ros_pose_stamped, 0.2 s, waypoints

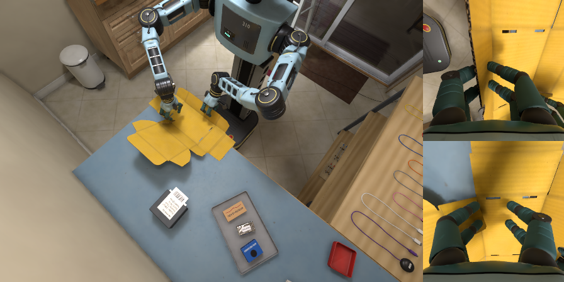R 496 -86 48, -1 0 -100, -100 0 1, 43, tips 18 -30 131, 19 30 131, -19 30 131, -19 -28 131. L 370 48 32, 41 0 -91, 91 0 41, 0, tips 19 -4 126, 19 -16 128, -19 -16 128, -19 -4 126. Base. Camera 779 396 963, -31 -23 -93, -66 75 3
right_pose: {position: {x: 0.4962, y: -0.0857, z: 0.0484}, orientation: {x: 0.706, y: -0.708, z: -0.002, w: 0.005}}
right_gripper: {position: 0.0433}
right_thumb: {thumb_x: 0.0184, thumb_y: -0.0298, thumb_z: 0.1308}
right_index: {index_x: 0.0186, index_y: 0.0297, index_z: 0.1312}
right_middle: {middle_x: -0.0186, middle_y: 0.0295, middle_z: 0.1307}
right_ring: {ring_x: -0.0186, ring_y: -0.0283, ring_z: 0.1305}
left_pose: {position: {x: 0.3699, y: 0.0480, z: 0.0321}, orientation: {x: 0.692, y: 0.691, z: 0.146, w: 0.147}}
left_gripper: {position: 0.0000}
left_thumb: {thumb_x: 0.0186, thumb_y: -0.0039, thumb_z: 0.1258}
left_index: {index_x: 0.0186, index_y: -0.0163, index_z: 0.1280}
left_middle: {middle_x: -0.0186, middle_y: -0.0159, middle_z: 0.1279}
left_ring: {ring_x: -0.0186, ring_y: -0.0036, ring_z: 0.1256}
base: {forward: 0.0000, left: 0.0000, turn_left: 0.000}

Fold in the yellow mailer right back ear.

right_pose: {position: {x: 0.4968, y: -0.0792, z: 0.0455}, orientation: {x: 0.707, y: -0.707, z: -0.002, w: 0.002}}
right_gripper: {position: 0.0436}
right_thumb: {thumb_x: 0.0185, thumb_y: -0.0300, thumb_z: 0.1308}
right_index: {index_x: 0.0186, index_y: 0.0304, index_z: 0.1308}
right_middle: {middle_x: -0.0186, middle_y: 0.0294, middle_z: 0.1309}
right_ring: {ring_x: -0.0186, ring_y: -0.0277, ring_z: 0.1310}
left_pose: {position: {x: 0.3699, y: 0.0478, z: 0.0318}, orientation: {x: 0.694, y: 0.690, z: 0.146, w: 0.147}}
left_thumb: {thumb_x: 0.0185, thumb_y: -0.0201, thumb_z: 0.1146}
left_index: {index_x: 0.0186, index_y: 0.0157, index_z: 0.1089}
left_middle: {middle_x: -0.0186, middle_y: 0.0153, middle_z: 0.1091}
left_ring: {ring_x: -0.0186, ring_y: -0.0291, ring_z: 0.1041}
